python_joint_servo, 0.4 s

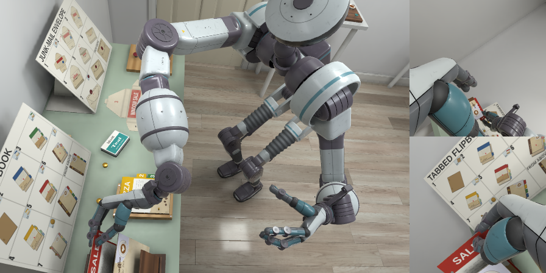R joints 137 1 -108 79 -137 71 6, 944 252 956, 71 58 -41, 49 -82 -31, 0, tips 25 65 146, 30 78 155, 6 79 156. L joints 17 23 51 142 81 -44 63, 515 418 1033, 65 -76 8, -75 -65 -13, 119, tips 21 13 152, 30 -130 154, 6 -130 154. Torso joints 281. Base. Camera 928 509 1773, -41 -42 -81, -84 52 15
right.servo_j([2.395, 0.016, -1.883, 1.377, -2.396, 1.236, 0.106])
right.gripper.move(0.000)
right.move_thumb(0.025, 0.065, 0.146)
right.move_index(0.030, 0.078, 0.155)
right.move_middle(0.006, 0.079, 0.156)
left.servo_j([0.303, 0.397, 0.882, 2.473, 1.410, -0.769, 1.097])
left.gripper.move(0.119)
left.move_thumb(0.021, 0.013, 0.152)
left.move_index(0.030, -0.130, 0.154)
left.move_middle(0.006, -0.130, 0.154)
torso.move(0.281)
base.move(0.000, 0.000, 0.000)

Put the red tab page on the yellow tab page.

right.servo_j([2.396, 0.063, -1.857, 1.396, -2.383, 1.165, 0.078])
right.move_thumb(0.026, 0.076, 0.141)
right.move_index(0.029, 0.066, 0.151)
right.move_middle(0.006, 0.070, 0.153)
left.servo_j([0.303, 0.397, 0.882, 2.474, 1.410, -0.769, 1.099])
